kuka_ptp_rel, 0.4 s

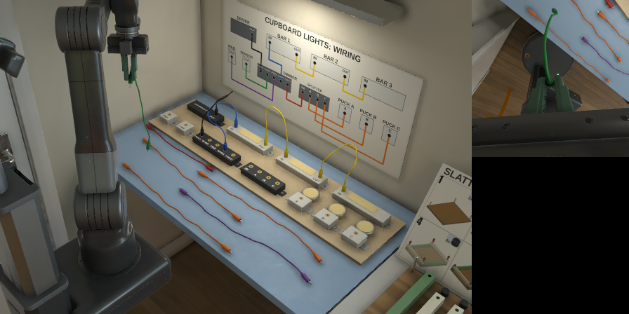R joints -49 22 72 1 98 7, 387 285 383, -15 -14 -98, 67 -74 0, 12. Torso joints 503. Camera -469 -955 1233, 57 54 -61, 69 -72 1

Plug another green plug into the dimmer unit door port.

PTP_REL {A1 0.86, A2 1.19, A3 -0.49, A4 -0.17, A5 -0.67, A6 -0.88}
GRIP(0.0)
